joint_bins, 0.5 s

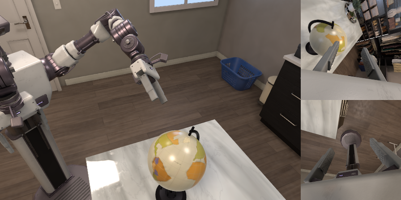R joints 148 18 -113 100 -80 53 165, 431 -110 389, 0 0 -100, 0 -100 0, 104. L joints -43 134 59 94 -33 3 170, 701 211 462, 82 -38 -43, -1 -75 66, 62. Torso joints 795. Camera 983 -206 878, -47 61 -64, 79 61 0

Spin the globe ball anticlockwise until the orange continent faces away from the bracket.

128 128 128 128 128 128 129 255 130 127 128 129 126 128 128 255 128
